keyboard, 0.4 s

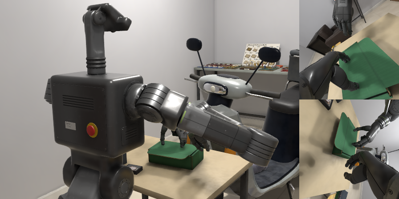R 209 515 1322, 49 85 19, -51 10 86, 16, tips 15 31 124, 24 62 125, 6 62 125, -10 40 66, -22 39 59. L 85 545 1475, 3 100 -1, -90 3 44, 81, tips 17 2 124, 23 -94 125, 6 -94 125, -10 -40 66, -21 -39 59. Base. Camera 1407, -1 22 98, 100 4 0

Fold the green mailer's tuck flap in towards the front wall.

R> a52 r3 s7 k10 e18 j13 L> f4 x2 thumb -1 0 1
